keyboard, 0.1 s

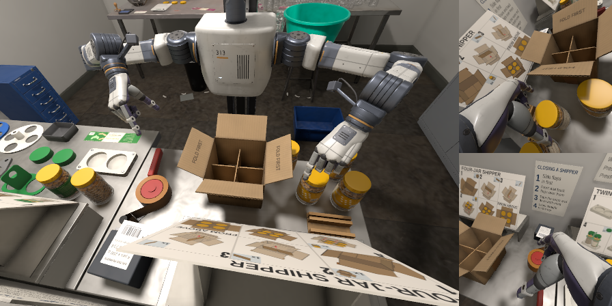R -266 386 467, 49 86 -13, -18 -4 -98, 72, tips 18 -12 123, 16 106 124, 6 44 74, -10 40 68, -22 39 61. L 226 464 332, 0 100 0, 81 0 59, 72, tips 15 12 123, 16 -105 123, 6 -43 74, -10 -40 66, -21 -39 60. Base. Camera 635, -4 76 64, 100 5 0

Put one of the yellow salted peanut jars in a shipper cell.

-
